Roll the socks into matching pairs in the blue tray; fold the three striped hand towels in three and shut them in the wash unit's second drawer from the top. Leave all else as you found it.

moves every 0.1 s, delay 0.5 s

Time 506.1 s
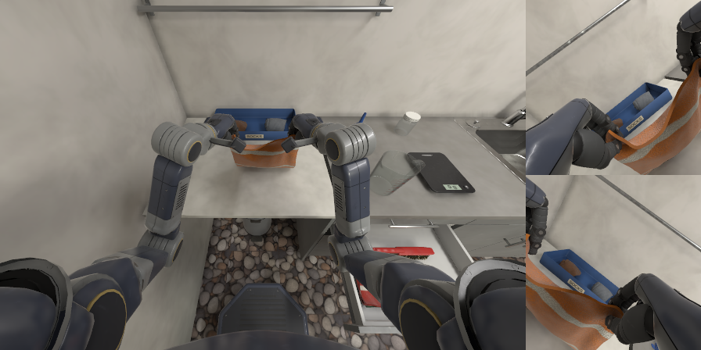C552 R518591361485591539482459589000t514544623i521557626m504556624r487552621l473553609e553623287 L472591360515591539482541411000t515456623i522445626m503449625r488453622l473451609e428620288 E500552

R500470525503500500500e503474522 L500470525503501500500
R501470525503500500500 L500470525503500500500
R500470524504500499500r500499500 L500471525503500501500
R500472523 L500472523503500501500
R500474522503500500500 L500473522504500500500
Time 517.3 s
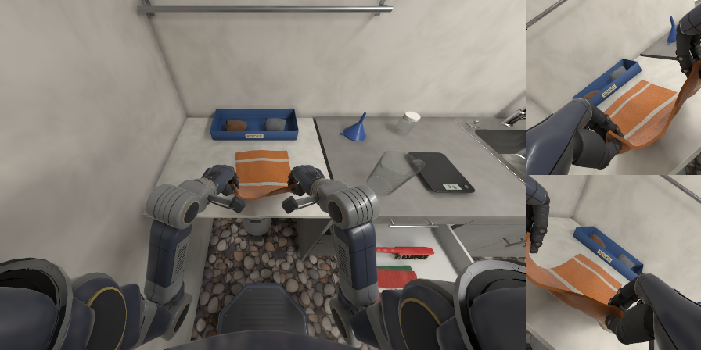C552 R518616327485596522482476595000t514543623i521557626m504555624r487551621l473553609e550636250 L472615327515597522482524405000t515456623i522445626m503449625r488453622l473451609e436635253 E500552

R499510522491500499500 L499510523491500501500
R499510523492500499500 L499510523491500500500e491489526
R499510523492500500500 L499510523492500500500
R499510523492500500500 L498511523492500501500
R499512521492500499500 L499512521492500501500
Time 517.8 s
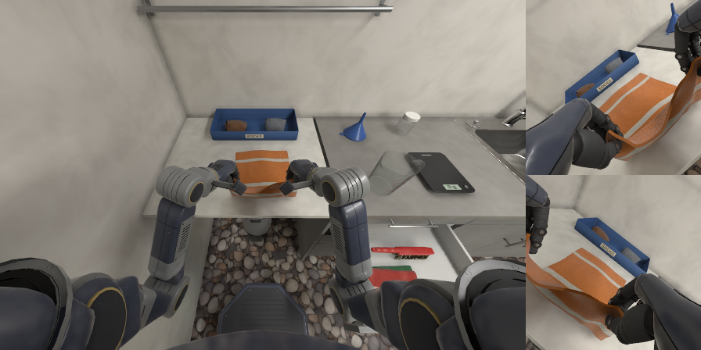C552 R518619335486598511482486597000t514543623i521557626m504555624r487551621l473553609e551634261 L472619334514598511482513403000t515456623i522445626m503449625r488453622l473451609e433633263 E500552

R499513519493500499500 L499512518493500500500
R499514517493500500500 L499514516493500500500
R498515515493499500500 L499515515493500500500
R498516514494499500500 L499516515494501500500
R499516514494500500500 L499516514494501500500
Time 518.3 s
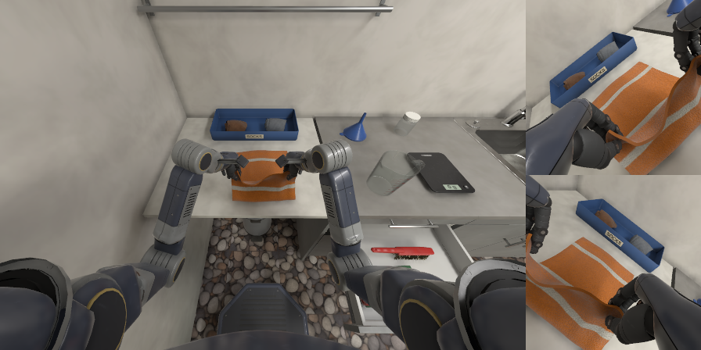C552 R517626347487599494481504598000t514543623i521557626m504555624r487551621l473553609e552629275 L471626347512599493481496402000t515456623i522445626m503449625r488453622l473451609e430627277 E500552

R500516512494500501500 L499516512494500500500
R500515511494500501500 L499515510494500500500
R500514509495500500500 L500514509495500500500
R500513507497499499500 L500513508497500500500
R500512506498499499500 L500512506498501500500
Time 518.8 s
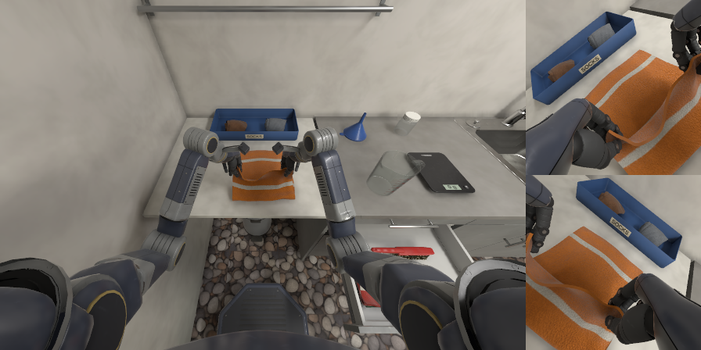C552 R516635357488597478480519596000t514543623i521557626m504555624r487551621l473553609e551624284 L470635357512597478480481404000t515456623i522445626m503449625r488453622l473451609e429622285 E500552

R500510504498500500500 L500510504498501500500
R500508503498500500500 L500508502
R500506502 L500506501499500501500
L500503500
R500500499
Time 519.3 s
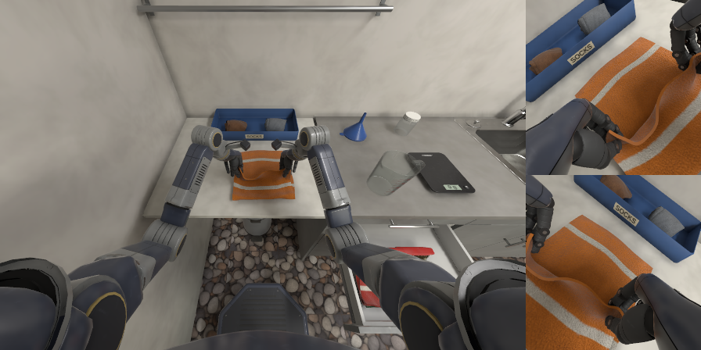C552 R516643363489594469479528594000t514543623i521556626m504555624r487551621l473553609e550621288 L470643362512594468480471406000t515456623i522445626m503449625r488453622l473451609e430620289 E500552

L500500499
hold
hold
R501500499t504520491i499487495m501497499r500504501l499503500 L501499499t503481491i498515494m501504498r499496500l499496501
R502500500t502501498i499501498m500507501r500508500l497512501 L502499500t501501499i499498499m501492500r499487501l498488502
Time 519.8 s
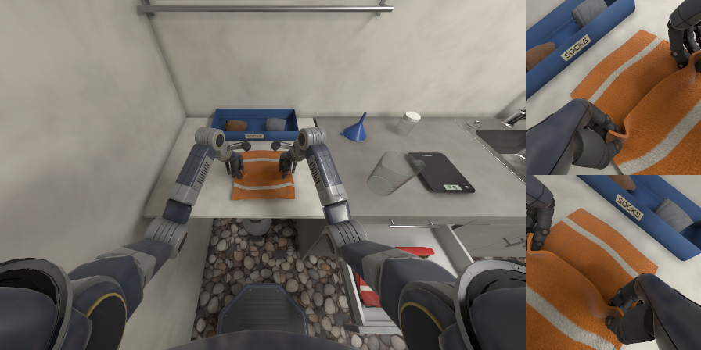C552 R516647364489593466479531593000t514543623i521556626m504555624r487551621l473553609e550621289 L470647363511593466480469407000t515456623i522445626m503449625r488453622l473451609e431619290 E500552

R502499500t501481502i499514500m500513501r500520501l499516501 Lt500520502i499486499m500480501r500478500l499476501
R501498500t501477502i499515500m500513501r500515500l501518500 L501499500t499525502i499483499m500483501r499477501l500481500
R500498500t500478502i500515501m500512501r501508499 L500498500t499524502i499484499m500486500r501487499l501490499
R500498500t500490500i500506500r500507499l501507499 L500498500t500510501i499493500m500493500r501494499l501494499
R500498501t500497500 L500497501t500502500m500496500l501496499
R500497501 L500497501
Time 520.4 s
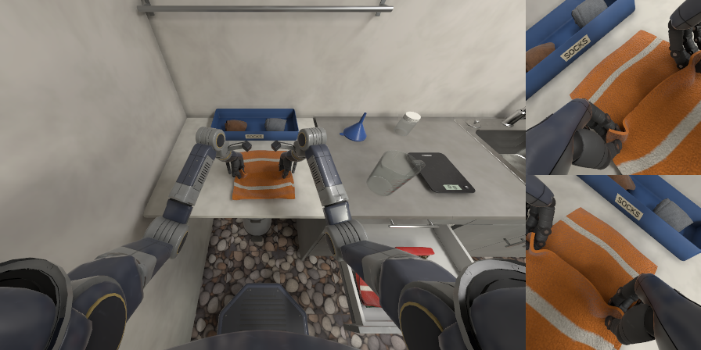C552 R517647364489594467479531593001t514543622i521558625m504559624r487556622l471560610e550621289 L470647364511593466480469407000t516456622i523442627m504445625r487445622l471443611e431619290 E500552

R500497501t500501500r500501500 L500497502
R500497502 L500497502
R500497503 L500497502
R500497503 L500497503
R500497504 L500497504
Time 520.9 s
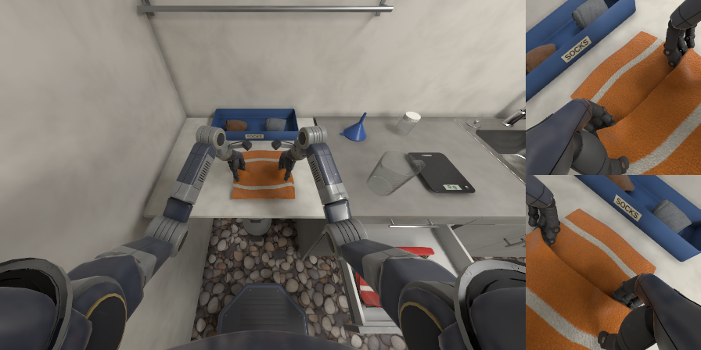C552 R517646365489594467479531593039t515519625i521573626m504573625r487574621l472576609e550620290 L470646365511593466480469407039t515480625i521426626m504427625r488426621l472425609e431619291 E500552

R500497505 L500497505
R500497506 L500497506
R500497507 L500497507
R500497505 L500498505
hold
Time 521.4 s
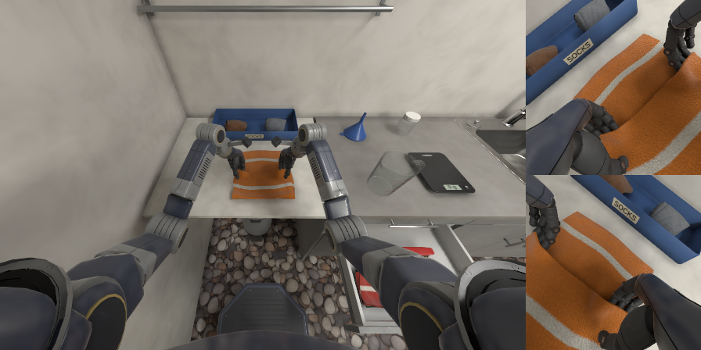C552 R517645367489594466479531593038t515520625i521573626m504573625r488574621l472576609e550619292 L470645367511593466480469407039t515480624i521426626m504427625r488426621l472424609e431617293 E500552

hold
R501496504502501499500 L500496504502499500500
R501493510504502499500 L499492510504498500500
R501490515505502499500 L499489516506497501500
R501488519507503499500 L499489520507497501500
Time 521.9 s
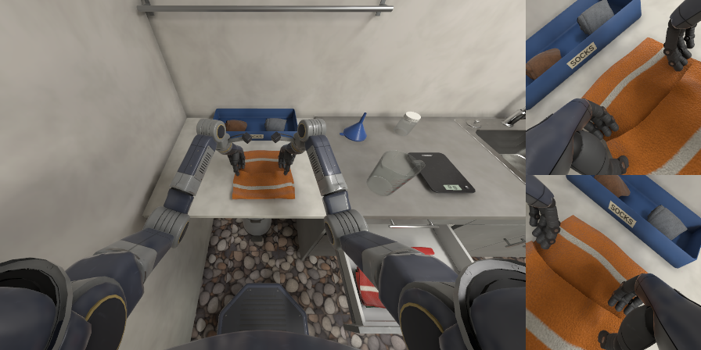C553 R517644370489594466479531593038t515520625i521573626m504573625r488574621l472576609e550617294 L470644370511593466480469407039t515480624i521426626m504427625r488426621l472424609e432615295 E500552

R501490521509504499500 L499490522508496501500
R501493523509504499500 L499492522509496502500
R501497523509504498500 L500496521509496502500
R501500523509504498500 L500501520509496502500
R501504522509503498500 L500504520509497502500
